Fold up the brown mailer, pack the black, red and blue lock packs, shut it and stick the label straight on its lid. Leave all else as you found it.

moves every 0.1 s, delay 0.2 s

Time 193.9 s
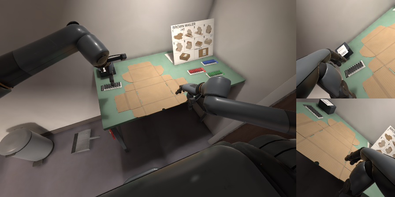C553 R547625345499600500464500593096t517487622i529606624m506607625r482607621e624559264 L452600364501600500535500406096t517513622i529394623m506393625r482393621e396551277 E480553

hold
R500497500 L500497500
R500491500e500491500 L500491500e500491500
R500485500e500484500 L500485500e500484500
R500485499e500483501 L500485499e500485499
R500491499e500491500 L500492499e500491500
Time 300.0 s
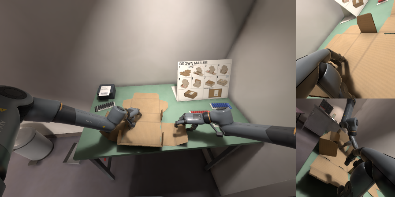C545 R547648343461592508409461516035t518511611i527582614m506544575r487540567e620563276 L478661362501600504455504411096t516513621i529394624m506393625r482393621e405559303 E499545

hold
Rt498503502 Lt505495501
R496504503
hold
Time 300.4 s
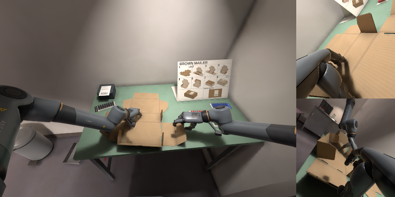C545 R545646343461592507409461516035t518512611i527582614m506544575r487540567e620562276 L478661362501600504455504411096t516513621i529394624m506393625r482393621e406558303 E499545

hold
R505511502499500498500
R517520502498500494500
R520528502498500492500t499505501
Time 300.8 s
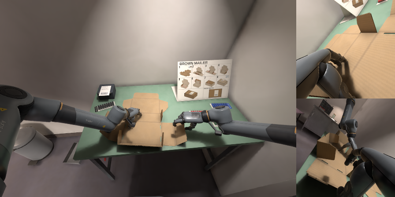C545 R545646343461592507409461516037t518510612i527582614m506544575r487540567e620562276 L478661362501600504454504411096t517513621i529394624m506393625r482393621e406558303 E499545

R519534502499500493500t500501500
R513529501499500495500t501497499 L500512498
R505516500
R497507501500500501500
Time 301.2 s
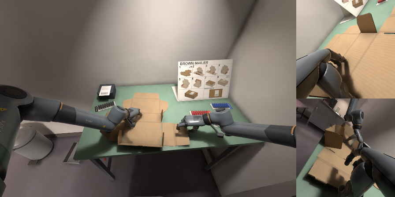C545 R553657343471596505406471517032t516514614i527582614m506544575r487540567e619565277 L479661362501600504454504411096t517513621i529394624m506393625r482393621e406558303 E499545

R491502502501500503500
R489500503501500503500
R488500502500500503500
R490495502500500503500 Lt503495501
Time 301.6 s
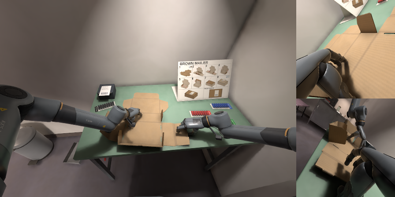C545 R552661342471595505406470517035t517511612i527582614m506544575r487540567e618568278 L479661362501600504454504411096t517513621i529394624m506393624r482393621e406558303 E499545

R492486502
R490474503501500503500
R484465503501500506500e504483498
R478464503501500509500e503487498
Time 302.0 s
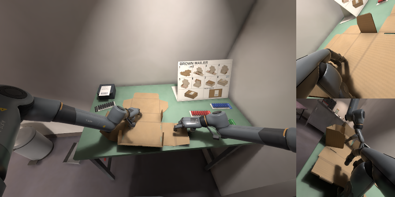C545 R548657343467594506407467517035t517511612i527582614m506544575r487540567e618568278 L478661362501600504454504411096t517514621i529394624m506393624r482393621e406558303 E499545

R472468503502500510500t500500501e502496497 L500511498m500506502
R469475503502500512500
R468482503502500515500
R469490503503500516500
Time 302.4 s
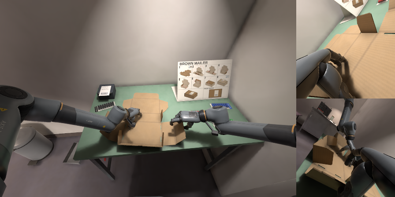C545 R538642343457590508412456516036t517510613i527582614m506544575r487540567e620563277 L478661362501600504455504411096t517513621i529394624m506393625r482393621e406559303 E499545

R470494503503500516500 L500512498
R473497503503500516500
R475500503502500515500t501502500 Lm500505501
R476503502502500513500
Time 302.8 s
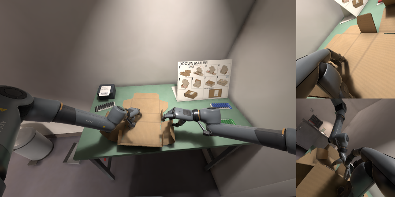C545 R525635343438577511424437513037t517510613i527582614m506544575r487540567e618571277 L478661362501600504455504411096t517513621i529394624m506393625r482393621e406559303 E499545

R476504502502500510500
R482504502501500507500
R491504502t500499500
R506504502499501498500
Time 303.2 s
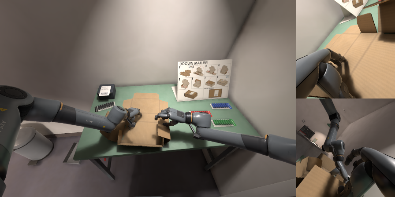C545 R514634344424564513437423511034t517512613i527582614m506544575r487540567e614582278 L478661362501600504455504411096t517513621i529394624m506393625r482393621e406559303 E499545

R519503501499501494500
R529503501498500492500t500498500 Lt502495501
R534504501498500491500t500497500
R537504501498500492500
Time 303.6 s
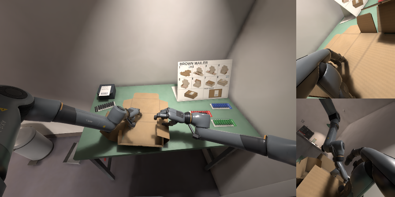C545 R515633344425565514436424511034t517513613i527582614m506544575r487540567e615580277 L479661362501600504454504411096t517513621i529394624m506393624r482393621e406559303 E499545

R539504500498500494500t500497500
R539502500499500496500
R538499500499499496500t501500500
R532488501498499494500t500501500
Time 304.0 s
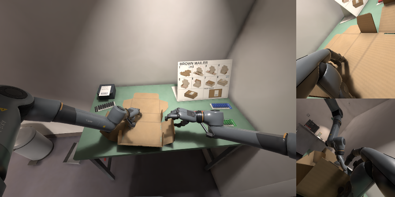C545 R532635343434574512427433513037t517510613i527582614m506544575r487540567e620571274 L478661362501600504455504411096t517513621i529394624m506393624r482393621e406559303 E499545

R522475502498500493500
R511478502498500494500 Lm500505502
R504491502
hold
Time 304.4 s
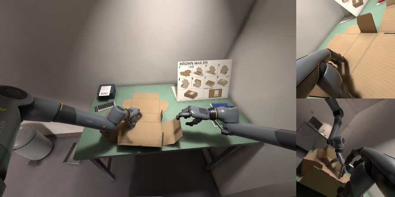C545 R545629343440579511422439514036t517510613i527582614m506544575r487540567e623562269 L478661362501600504455504411096t517513621i529394624m506393624r482393621e406559303 E499545

hold
Lm500505501
hold
hold
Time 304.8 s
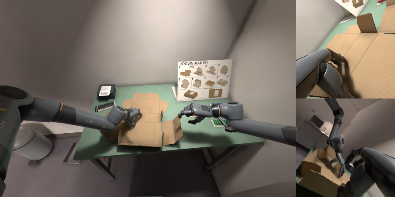C545 R547627343442581510420441514036t517510613i527582614m506544575r487540567e624559269 L478661362501600504455504411096t517513621i529394624m506393625r482393621e406559303 E499545

R500501503
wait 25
Rt500502502i500496502m500496499r500496500
Rt499495504i500495502m500499504r500500505
Rt498489503i500495502m500502507r500501507
Rt498487502i501511501m500503507r500502507
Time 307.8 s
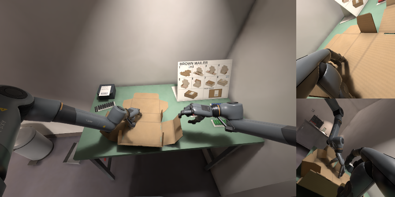C545 R547627343442581510420441514033t517511614i527580615m506542575r487538567e624559269 L478661362501600504455504411096t517513621i529394624m506393624r482393621e406558303 E499545

Rt498489501i501511501m500503507r500502507
Rt499493501i501511500m500504507r500503507
Rt499495501i501512499m500504507r500503507
Rt499496501i501512499m500505507r500504507
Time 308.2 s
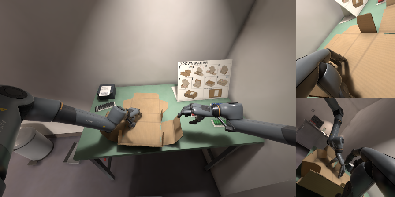C545 R547627343442581510420441514053t515497617i528588617m506545584r487541577e624559269 L478661362501600504455504411096t517513621i529394624m506393624r482393621e406558303 E499545

Rt499496501i501512498m500505507r500504507
Rt499497501i501512498m500505507r500504507
Rt499497501i501511497m500506507r500505507 Lm500505502
Rt499497500i501511496m500506506r500505506
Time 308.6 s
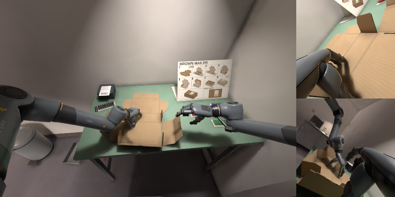C545 R547627343442581510420441514069t514491618i529602615m506551594r487545586e624559269 L478661362501600504455504411096t517513621i529394624m506393624r482393621e406558303 E499545

Rt499496501i501511496m500507506r500506506
Rt500496500i501511495m500507506r500506506
Rt500497500i501511495m500508505r500507506
Rt500496499i501508495m500508505r499507505 Lm500505501
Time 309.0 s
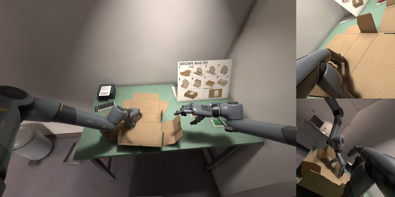C545 R547627343442581510420441514085t513486619i530617611m506559602r486552594e624559269 L478661362501600504455504411096t517513621i529394624m506393625r482393621e406559303 E499545

R500501503i501506497m500509505r499508505
R496494505498504499500t499495498i500504498m500509504r499508505 L500504498
R491483507495510497500t499495498i500503499m500509504r499508504 L500494498
R487485509493516494500i500503499m500510503r499509504 L500490495500509500500
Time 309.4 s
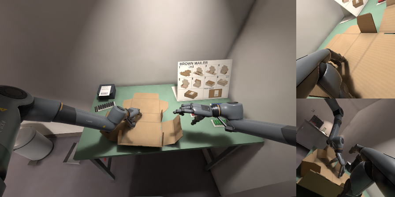C545 R546626343442581510420441515096t512481618i532628606m506570609r486561602e624559269 L478661362501600504455504411096t517512621i529394624m506393625r482393621e406559303 E499545

R484496509491520493500i501503499m500510503r499509504 L500492489500520500500t499502501m500499500
R482503509490522493500i500503499m500510502r499509503 L501496485500526500500t498504500m500496499
R483506510490523492500i500503498m500511502r499510503 L502498486499528500500
R483508512489523492500i500503498m500511501r499510502 L502500487499528500500
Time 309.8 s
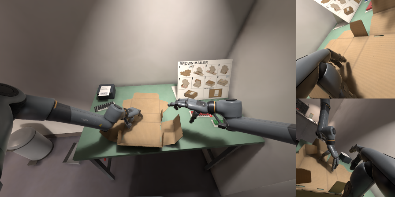C545 R541623346453587513423452542096t512477617i532632604m506582613r485573607e625554266 L479658358501600503438503422096t518511622i529394624m506397626r482393621e404555301 E499545

R482507512489522492500i500503498m500511501r499510502 L501499487499528500500
R482506512490522492500i500503499m500511500r499511501 L501499486499528500500
R483506511490522492500i500502499m500510500r499511500e487497526 L501498486499528500500
R482506511490522492500i500503498m500508500r499511500e486501528 L502498486499528500500
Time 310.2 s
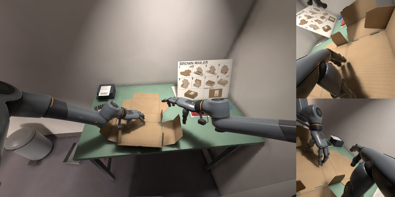C545 R533626351468594511438470572096t511476617i533636602m506596615r484585610e623552271 L479658351502600502411502455096t517513622i529394624m506394625r482393621e403552300 E499545

R483507511490522492500i500504497m500505501r499511499 L502499486499528500500
R483507512490522492500m500504501r499511499 L501505491499520500500
R482508512489522492500i500503497m500504501r499511498 L501514497
R482507512489522492500m500504501r499508499 L500518499500501500500
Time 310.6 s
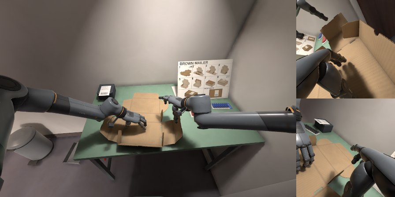C545 R527629356482598504464490593096t511477617i533640599m506606615r482600610e616551283 L480657346502600500400502494096t517513622i529394624m506394625r482393621e406551303 E499545

R482507512490522492500m500504501r499506499 L499516500
R483515510490521492500m500504501r500504500e463507533 L499513499m500499500
R485526510491519492500m500504501r500504500e462512529
R490539508494513495500m500504501r500504500e469520520 L499512500m500499501
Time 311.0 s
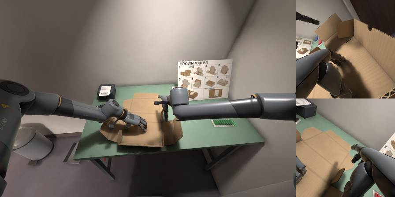C545 R520632361493599492497508600096t511477617i533643597m506611617r481610609e604553299 L481661346504600501400504498096t517513622i529394624m506393624r482393621e408555304 E499545

R495549503497505498500m500504501r500504500e481526509
R499538500m500504500r500503500
R500517500m500504500r500503500 Lm500498502
Rm500504500r500503500 Lt501498501
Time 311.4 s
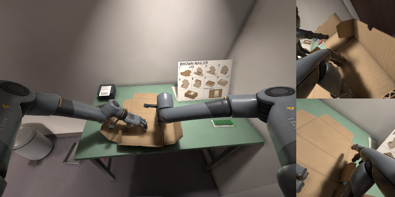C545 R517650362498599484513516598096t511476617i533643596m506617618r481615609e591561307 L481662346504600501400504498096t517514621i529394624m506394624r482393621e408556304 E499545

R500501502500500500500m500504500r500503500
Rt500502501m500497503r500497504
Rt500499500m500504500r500497504 Lt501497500m500497501
Rm500505499r500505499
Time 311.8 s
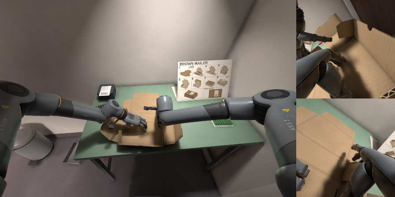C545 R516651362498599485513515598096t511476617i533643596m506622618r481619609e590564308 L481662346505600501400505498096t517514621i529394624m506394624r482393621e408556304 E499545

Rm500507498r499509496
Rm500506498r499509496 Lt501496501
Rt500498499m500505499r499506498 Lt501496502
Rm500504499r500504498 Lt501496502
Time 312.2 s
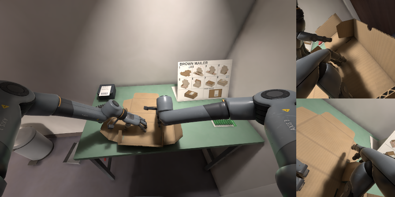C545 R516651362498599485513515598096t512477617i533643596m506627618r480624609e590564308 L481661346504600501400504498096t517514621i529394624m506393625r482393621e408556304 E499545

Rm500504499r500504498 Lt501495502
Rm500504498r500504498
Rm500504498
Rm500504498r500503499
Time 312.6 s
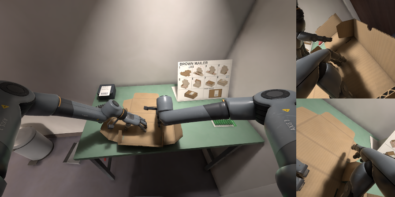C545 R516651362498599485513515598096t512476617i533643596m506633616r480630606e590564308 L481661346505600501400505498096t517514621i529394624m506393625r482393621e408556304 E499545

Rm500503499r500503499 Lt501495502m500497501
Rm500503499r500503498 Lt501494502
Rr500504498
R501500503r500503498
R501491504r500503498
